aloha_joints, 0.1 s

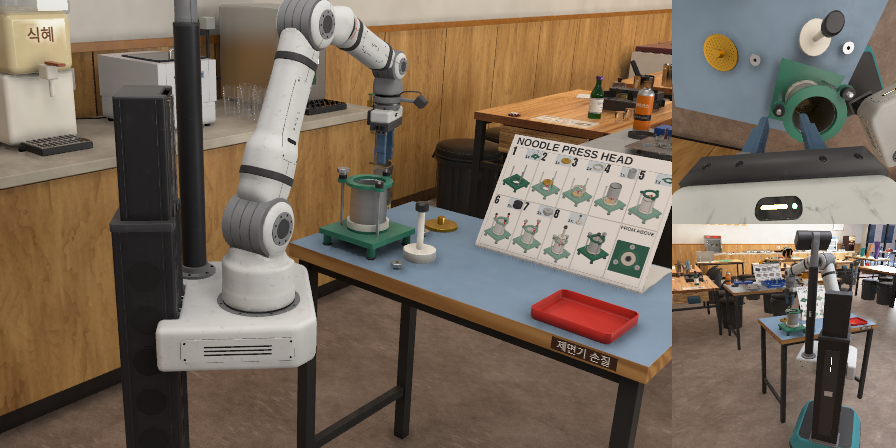R joints -52 18 96 0 67 80, 374 406 216, 0 0 -100, -47 -88 0, 44. Torso joints 392. Base. Camera 49 -1415 656, 11 94 -32, 99 -11 3
[-0.911, 0.311, 1.668, 0.001, 1.162, 1.398, 0.40, 0.392, 0.000, 0.000, 0.000]

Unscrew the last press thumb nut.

[-0.959, 0.246, 1.739, 0.004, 1.159, 1.916, 0.40, 0.392, 0.000, 0.000, 0.000]
